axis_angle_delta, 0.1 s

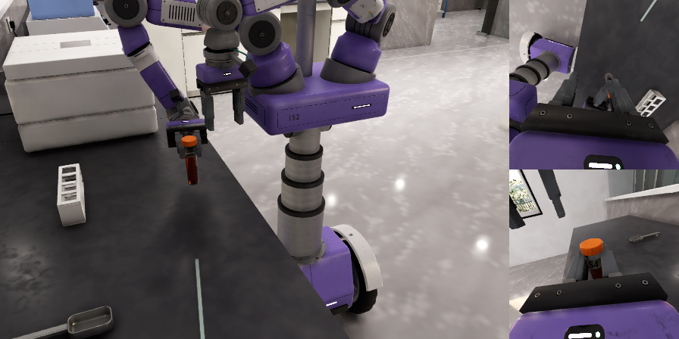R 238 -419 157, 99 -16 0, -16 -99 -1, 26. L 276 -349 233, 0 0 -100, 11 -99 0, 58. Camera 1088 -599 588, -81 32 -49, 37 93 -1

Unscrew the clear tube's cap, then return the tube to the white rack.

right position: 2.0 3.0 -0.1; rotation: 0.00 0.00 1.00 8.5; gripper: 0.0
left position: -0.5 -1.0 -0.5; rotation: 0.00 0.00 -1.00 8.5
